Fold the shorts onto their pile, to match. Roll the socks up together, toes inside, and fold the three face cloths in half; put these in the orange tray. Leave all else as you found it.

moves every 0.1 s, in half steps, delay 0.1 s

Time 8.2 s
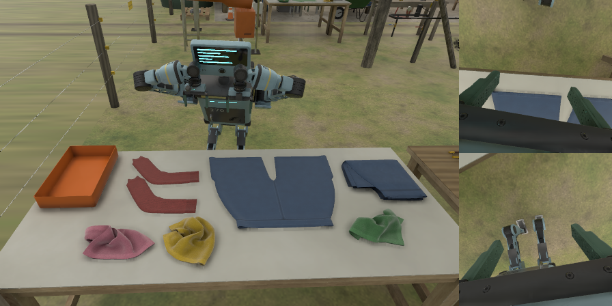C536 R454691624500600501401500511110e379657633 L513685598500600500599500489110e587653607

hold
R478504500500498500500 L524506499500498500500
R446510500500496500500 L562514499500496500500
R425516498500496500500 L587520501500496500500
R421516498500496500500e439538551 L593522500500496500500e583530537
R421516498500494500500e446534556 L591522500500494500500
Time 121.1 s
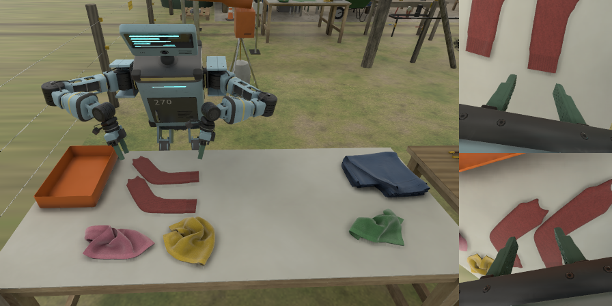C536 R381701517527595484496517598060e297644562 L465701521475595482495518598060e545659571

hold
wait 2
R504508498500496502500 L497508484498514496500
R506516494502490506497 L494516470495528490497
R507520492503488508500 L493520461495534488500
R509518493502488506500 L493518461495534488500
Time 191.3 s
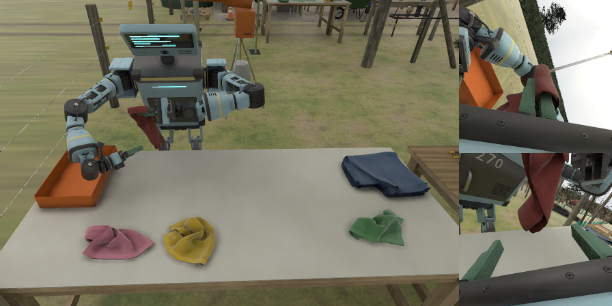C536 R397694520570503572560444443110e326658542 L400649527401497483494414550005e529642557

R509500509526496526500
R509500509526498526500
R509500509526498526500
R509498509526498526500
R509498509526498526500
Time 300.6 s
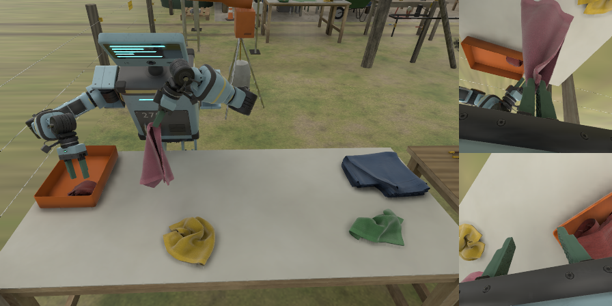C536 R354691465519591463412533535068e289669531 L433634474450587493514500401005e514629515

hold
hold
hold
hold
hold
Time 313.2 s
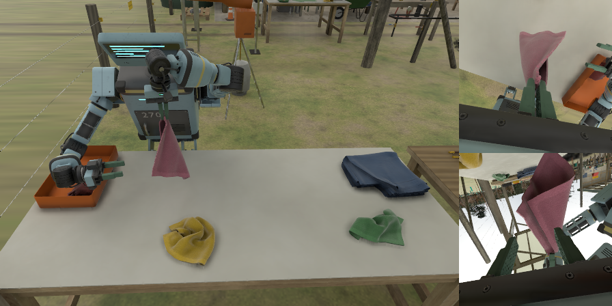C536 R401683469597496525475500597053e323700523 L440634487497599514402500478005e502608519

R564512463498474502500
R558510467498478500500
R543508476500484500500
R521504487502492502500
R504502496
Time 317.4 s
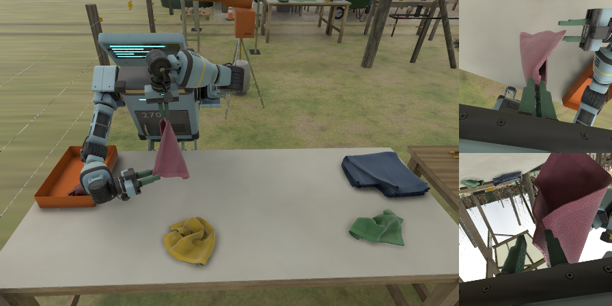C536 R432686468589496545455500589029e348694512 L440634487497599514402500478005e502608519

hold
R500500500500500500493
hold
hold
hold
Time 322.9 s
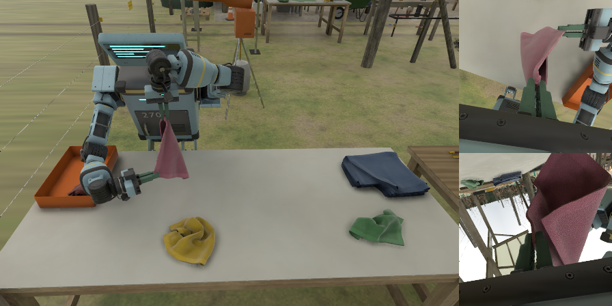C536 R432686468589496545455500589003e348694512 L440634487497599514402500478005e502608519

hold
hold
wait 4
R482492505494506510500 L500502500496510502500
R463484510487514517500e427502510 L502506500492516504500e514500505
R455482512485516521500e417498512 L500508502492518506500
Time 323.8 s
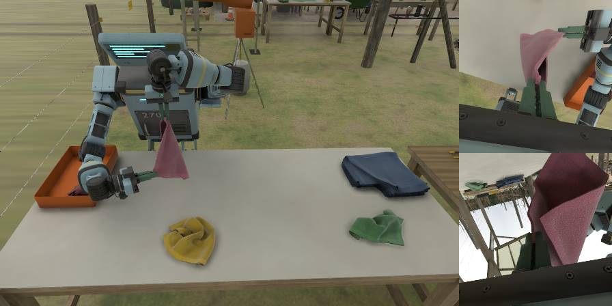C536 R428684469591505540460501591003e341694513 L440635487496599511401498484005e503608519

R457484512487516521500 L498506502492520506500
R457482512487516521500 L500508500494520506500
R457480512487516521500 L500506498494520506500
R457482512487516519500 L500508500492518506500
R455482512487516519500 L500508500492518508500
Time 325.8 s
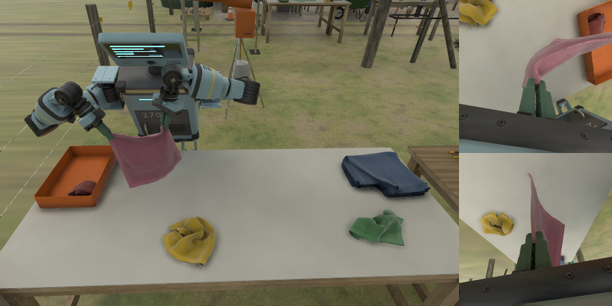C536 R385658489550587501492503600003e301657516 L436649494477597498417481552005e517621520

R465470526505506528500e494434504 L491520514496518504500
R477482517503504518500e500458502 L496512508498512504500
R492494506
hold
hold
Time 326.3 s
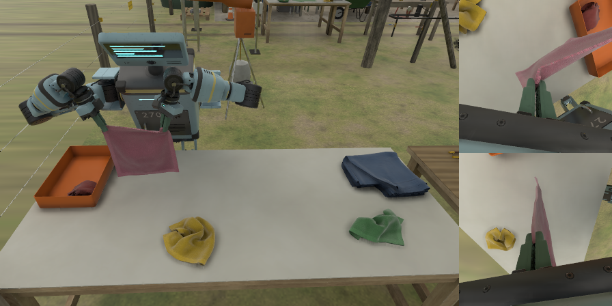C536 R379653494534594501495501600003e300644517 L434653497473596499424480561005e519624519

hold
hold
hold
hold
hold
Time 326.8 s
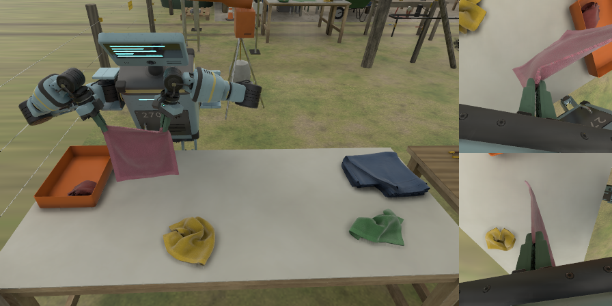C536 R379653494534594501495501600003e300644517 L434653497473596499423480561005e519624519

hold
hold
hold
hold
hold
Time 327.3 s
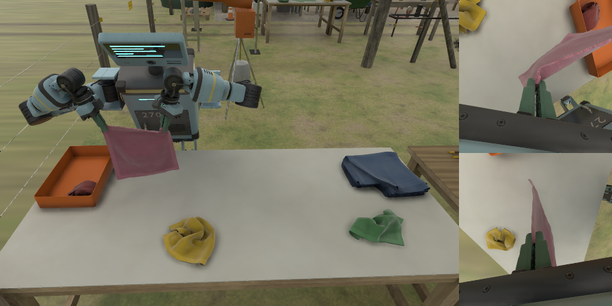C536 R379653494534594501495501600003e300644517 L434653497473596499423480561005e519624519

hold
hold
hold
hold
hold
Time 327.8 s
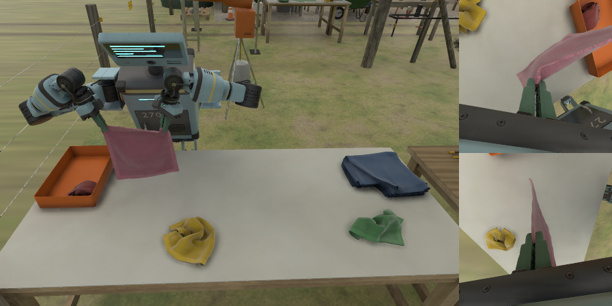C536 R379653494534594501495501600003e300644517 L434653497473596499423480561005e519624519

hold
hold
hold
hold
hold
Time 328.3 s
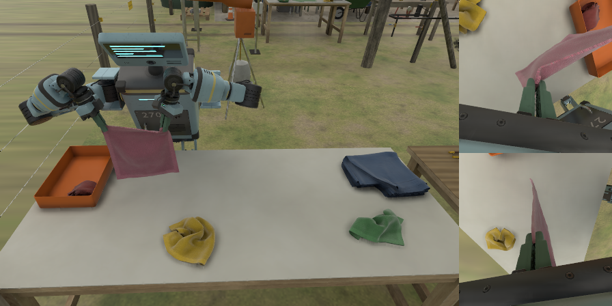C536 R379653494534594501495501600003e300644517 L434653497473596499423480561005e519624519

hold
hold
hold
hold
hold
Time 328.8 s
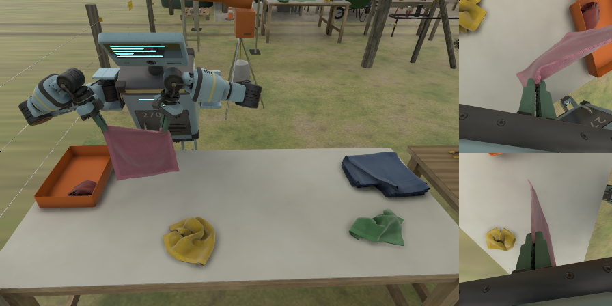C536 R379653494534594501495501600003e300644517 L434653497473596499423480561005e519624519

hold
hold
hold
hold
hold
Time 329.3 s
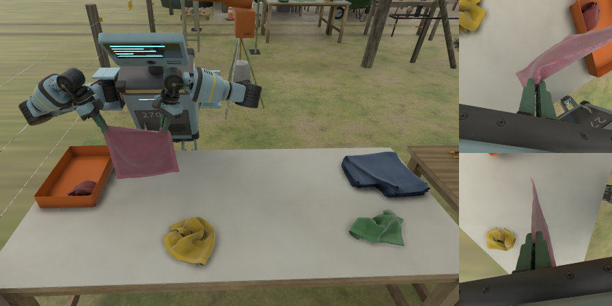C536 R379653494534594501495501600003e300644517 L434653497473596499423480561005e519624519

hold
hold
hold
hold
hold
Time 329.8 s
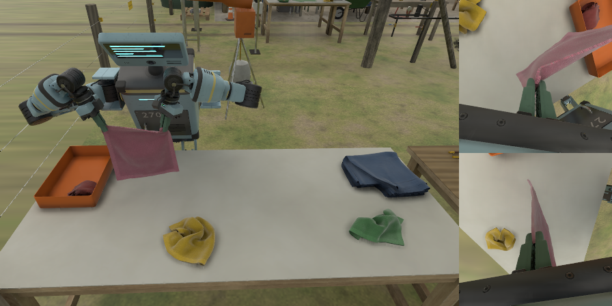C536 R379653494534594501495501600003e300644517 L434653497473596499423480561005e519624519

hold
hold
hold
hold
hold
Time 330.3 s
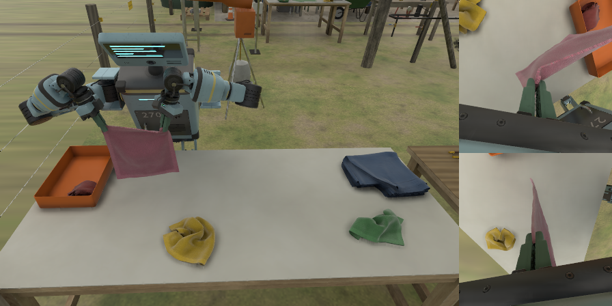C536 R379653494534594501495501600003e300644517 L434653497473596499423480561005e519624519

hold
hold
hold
hold
hold
hold
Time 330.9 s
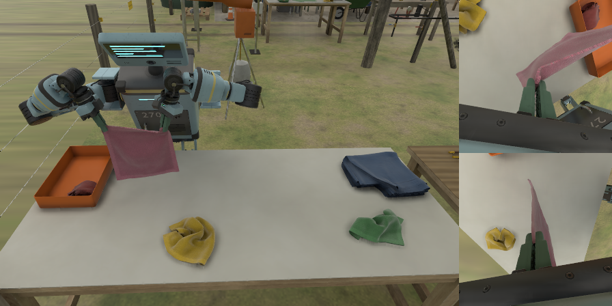C536 R379653494534594501495501600003e300644517 L434653497473596499423480561005e519624519

hold
hold
hold
R499512522e483490515 L499512524
R498524546e464480532 L498524546
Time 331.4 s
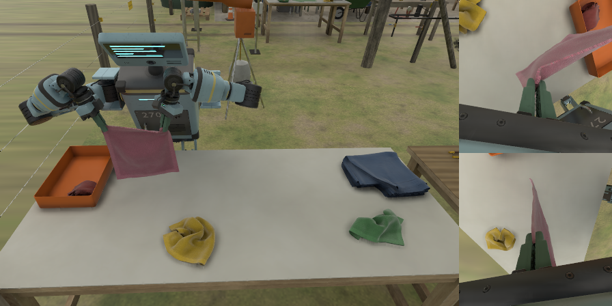C536 R379653494534594501495501600003e300644517 L434653497473596499423480561005e519624519

R497528556e462482536 L499528556
R497528556e473494529 L499528556
R497530554e477502525 L497528554
R497532554e481508521 L497530554
R497528554e477502525 L497528556
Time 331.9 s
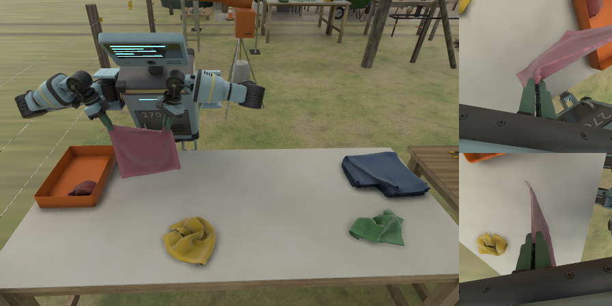C536 R378662511534594501495501600003e290642526 L433662513474596498423480561005e523626521

R498528548502500500500e474484531 L499528550
R499532514e485484521 L501530514
R501534476 L503534474
R502534456 L502536456
R502534454 L502534454
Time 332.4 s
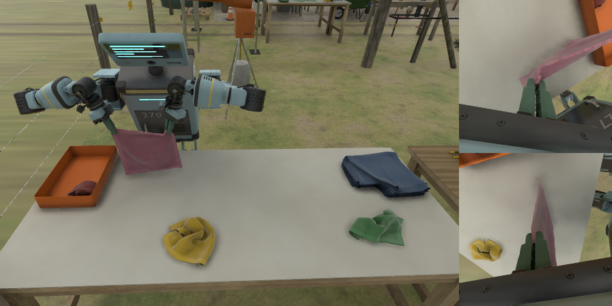C536 R378669513534594502495500600003e287640530 L433669515474596499423480561005e524630521

R502534456 L502534456
R502534456 L504534458
R502534456 L504534458e496516496
R502534456 L504534456
R500536456 L502536458
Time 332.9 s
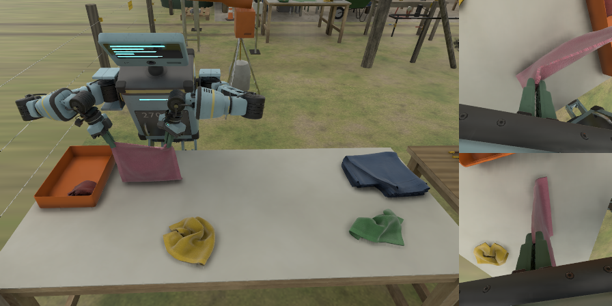C536 R379679500534594502495500600003e290646526 L434680503474596499423480561005e524637519

R500540460 L502538460
R502540460 L504540460
R502540460 L504540460
R502540460 L504540460
R502540460 L504540460498500498500
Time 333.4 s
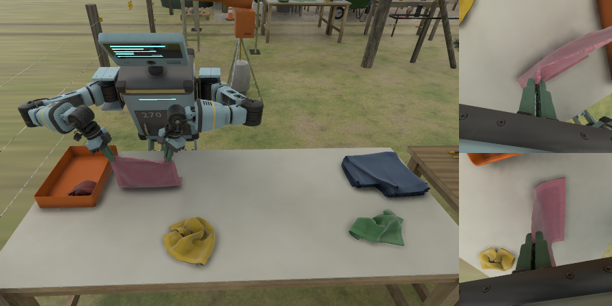C536 R379690489534594502495500600003e292652523 L434690492473596499423479561005e522644518

R500540460 L502540462
R500540460 L502540462e490512494
R502540460 L504540460
R502540462 L504538458
R500540460 L504540460
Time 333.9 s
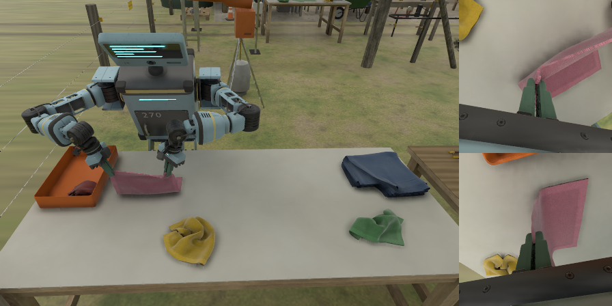C536 R380701479534594502495500600003e296657520 L435701482474597499423480561005e519649516

R500540460 L504540462
R500540460504500500500 L504538460504498500500
R502540460510500501500 L504538460508494498500
R502540458514500501500 L504540460508494498500
R500540458514500501500 L504540460508494498500
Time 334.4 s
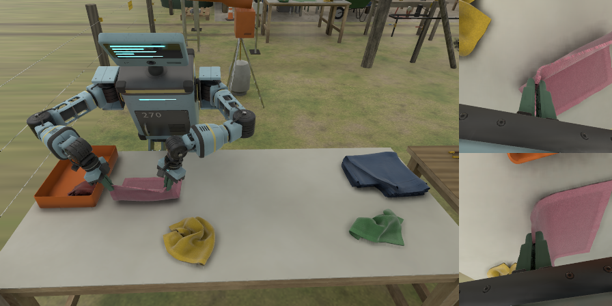C536 R380712468534594508495493600003e303662515 L435712471474596503421477557005e514655513

R500540460514500501500 L504538460508492498500
R500540460514502503500 L504538460508492500500
R500540460512502503500 L506538460508494500500
R502540460512500501500 L506540460510492499500e461514488
R500540460514500501500 L504538458510492499500
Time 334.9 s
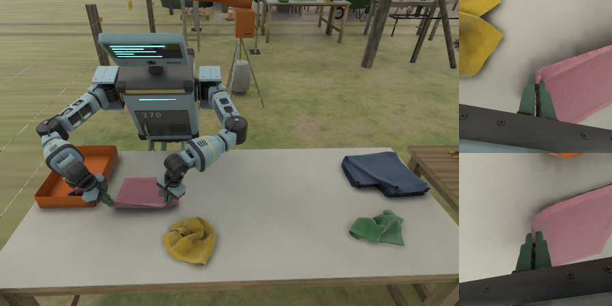C536 R381722458534592520495481598003e316666509 L436723461473596509418472550005e505661510

R500538464514500503500 L504536460508494498500
R499524478 L503524476
L502506492500498500500
R498500500500500500500 L502498500500498500500
hold
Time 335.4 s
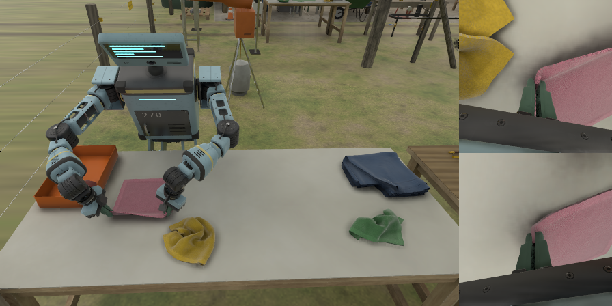C536 R381727453533591526495474597003e325668505 L436728456473596512416471546005e499664509

hold
R498510496 L502510496504486498500
R498518494500500500510 L502518494506474496510
R500514496500500500507 L502514494506478496505
R500504496500500500513 L502504496504486496510
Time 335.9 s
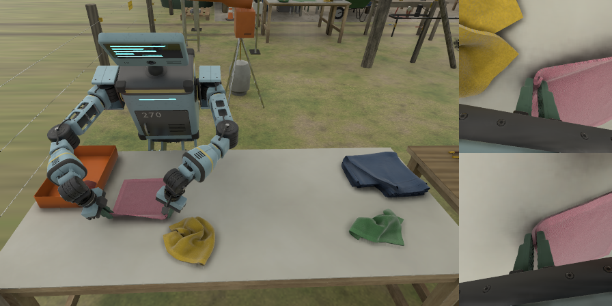C536 R381730452533591526495474596013e326669505 L436730455473596512411471535015e498665509

R500500496 L500498496502492498500
R500500496500500500514 L500498496502494500515
R502500496 L500498496502492500500
R502500496 L500500494502492498500
R501500490498500500500 L505500488500490498500
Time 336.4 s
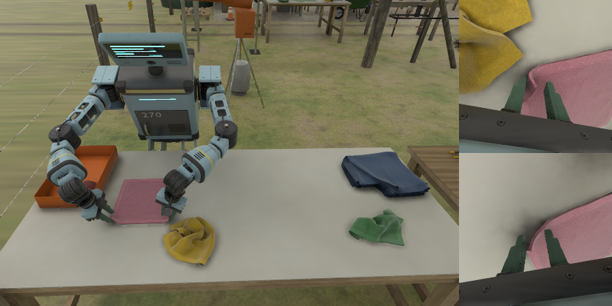C536 R381730451533591526495474596030e327669505 L436730454473596512408471527030e497665509

R499500482496500500500 L507500482500486498503
R499498478494500500500 L509500480500486498500
R497498478494500500504 L507498478498486498500
R497498478 L507498478498486498500
R499494480494500502506 L509494480498484500507
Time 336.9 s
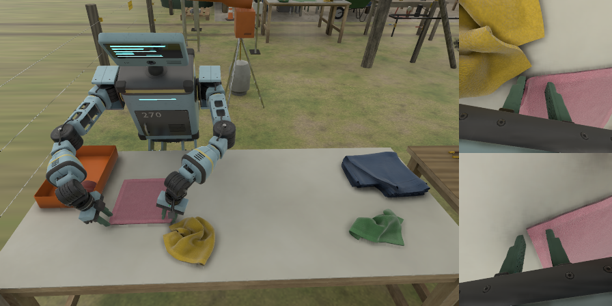C536 R380730446534591522495478597034e330668504 L438730449474596508405473515033e495665508

R499470488484500501500 L511470489498482500500e518476499
R496442496476500499505 L512440497496480500505
R492426502474500499500e429466518 L510426502494478498500
R492428506474500499505e435464519 L512430505496478498500
R481450515482494499500 L513454513502474500500
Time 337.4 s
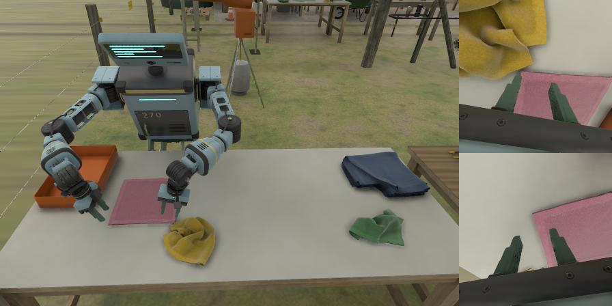C536 R379715444534594503495498600050e318661507 L441715447474597499403474497045e503656509

R471470527492486502504 L517476521506470502504
R464478532496484502500 L519486525508468500500
R464478532496484502504 L519486527510466501500
R464478532496482502500 L517486529510466501500
R466476532496482502505 L519486527510468501504e529486513
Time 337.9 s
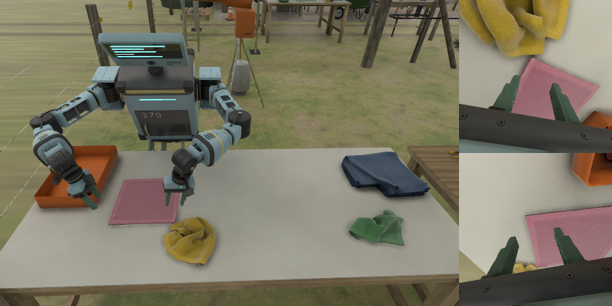C536 R370708452532595502480505598058e306659513 L446710454474597498410475465049e513653512

R464478532496484504500 L519486525510468502500e529484513
R464478532496484504504 L517486525510468502500
R464480534496484504500 L519488529510468501500
R464478532494484502504 L519484527508468500503
R464478532496484502500 L519486527508468500500
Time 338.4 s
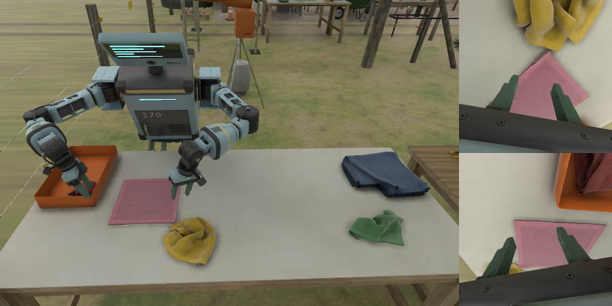C536 R360702461529596501465509593071e296656520 L452706461474597498425479437056e521650517

R464478532496484504505 L519486525510468501500
R464478532496484504500 L519486525510466501500
R464478532496484502504 L519486527510466501504
R464478532496484502500 L517486527510468501500e523486517
R466478530496484504500 L515486525508470502500e525486519
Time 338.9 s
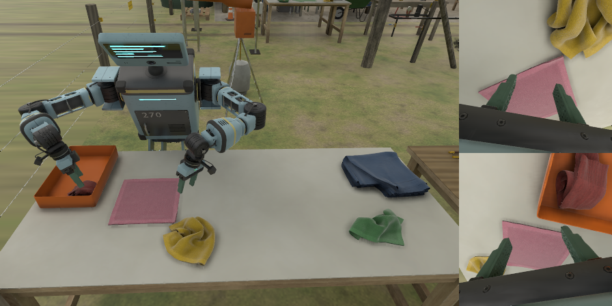C536 R350696470527596501451512586080e287653529 L457702468474597499449485415060e528647521

R481486519496490502500 L511492515506482500500
hold
L500500498500500500500
R500502498
R498502502502498500504
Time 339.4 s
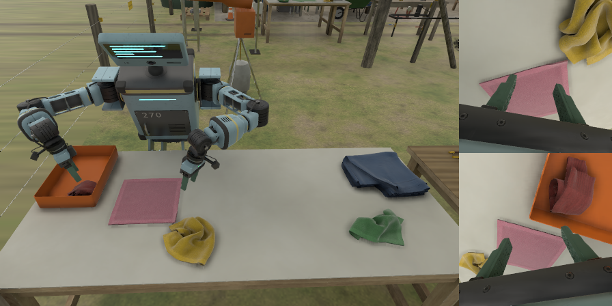C536 R348694472526597501447514584080e285652532 L458701470474597499456487411060e530646523

R496510510498486504500
R491518518496474506503
R487520519494470508500e491498512
R487518519494468508504e491494512
R487518521494468506500
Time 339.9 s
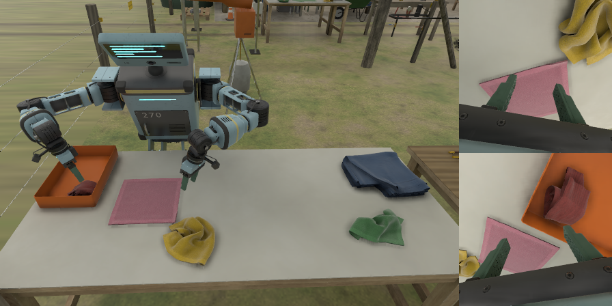C536 R345698476521598502429513569091e284652534 L458701470474597499456487411060e530646523

R489520521494468506503
R487520519494468508500
R487518519494468508504
R489520521494468508500
R489520519494470508504
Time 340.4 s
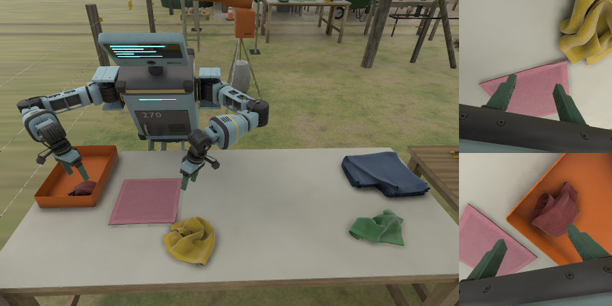C536 R342703482515599502412512546098e282653537 L458701470474597499456487411060e530646523

R487520519496470508500
R487520519496468508503
R487520519494468506500
R489520519494468506500
R491524520496472506500
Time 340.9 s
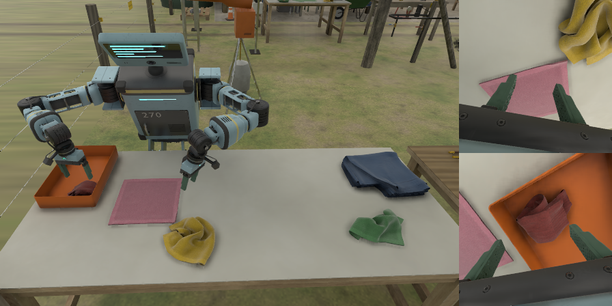C536 R339708487508600499402508517105e279654541 L458701470474597499456487411060e530646523

R493530520500476504500
R495534520502478502500
R495532516500480502500
R496520510500488502500
hold
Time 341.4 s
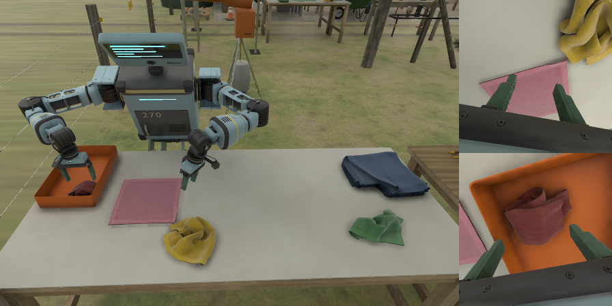C536 R337716492505600500400505496105e278656545 L458701470474597499456487411060e530646523

hold
R500518498
R500536494
R500542494500500502500
R500540492
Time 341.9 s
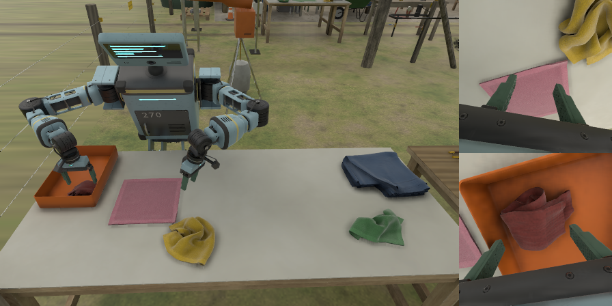C536 R337723491505600500400505495105e278659544 L458701470474597499456487411060e530646523

R500542494500500502500e506508490
R500540494500500502497
R500524496
R502510498500500502496
R502502500
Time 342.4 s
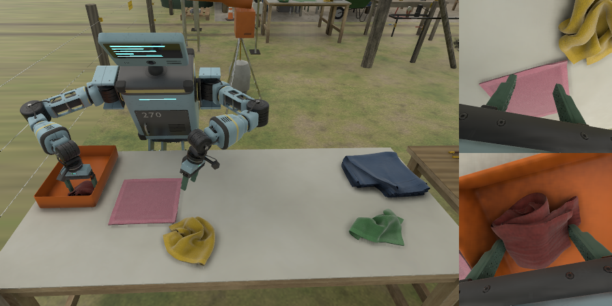C536 R337731490503600500400503495101e280661542 L458701470474597499456487411060e530646523

R502502500500500502497
hold
R502502500500500502497
hold
R502502500500500500497
